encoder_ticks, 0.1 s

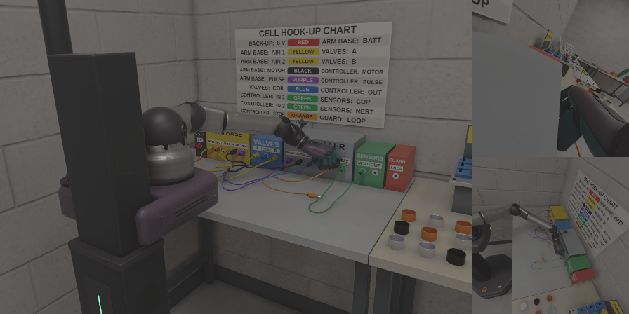R joints -30 96 -79 60 35 48 92, 717 -165 48, 24 -29 -93, -3 -96 29, 2, tips 16 35 106, 18 57 108, 7 45 62, -10 44 56, -22 42 51. Torso joints 699. Base. Camera -543 -619 509, 79 54 -29, 56 -83 -4
1704,3139,1147,2734,2450,2594,3089,2,16,35,106,18,57,108,7,45,62,-10,44,56,-22,42,51,699,0,0,2048

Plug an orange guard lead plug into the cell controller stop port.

1717,3143,1141,2697,2445,2614,3102,0,21,56,93,23,37,94,6,45,63,-11,43,56,-21,42,51,699,0,0,2048
